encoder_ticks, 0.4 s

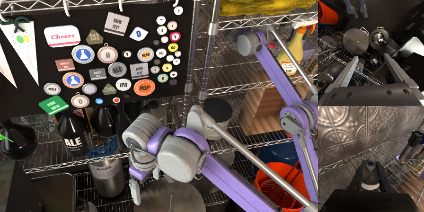R joints 32 42 65 -59 55 -104, 546 -720 1296, 7 -90 -43, -100 -8 0, 33. L joints 0 15 62 0 86 0, 482 176 1256, 0 0 -100, 0 100 0, 80. Torso joints 331. Camera 256 459 1945, 39 -59 -71, -83 -55 0
2414,2529,2782,1376,2679,864,33,2048,2221,2748,2048,3026,2048,80,331

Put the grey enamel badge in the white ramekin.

2422,2540,2790,1436,2683,823,0,2048,2221,2748,2048,3026,2048,80,331
